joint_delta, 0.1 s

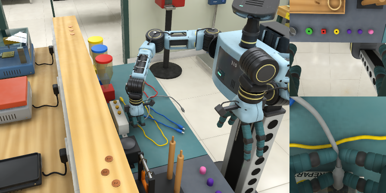R joints 88 29 -105 89 88 -73 -31, 499 -109 819, 2 0 -100, -2 100 0, 0, tips 19 -8 107, 19 8 108, -19 12 107, -19 -11 107. L joints 12 131 3 99 -47 98 -81, 359 415 1167, 0 0 -100, 0 -100 0, 112, tips 19 66 131, 19 -66 131, -19 -66 131, -19 66 131. Torso joints 654. Base. Camera 781 863 1690, -26 -78 -57, -95 31 1

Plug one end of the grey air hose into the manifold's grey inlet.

R493481506451508498470500t500515487i500479478m500479479r500521479 L491501503495501498499500 B500500500
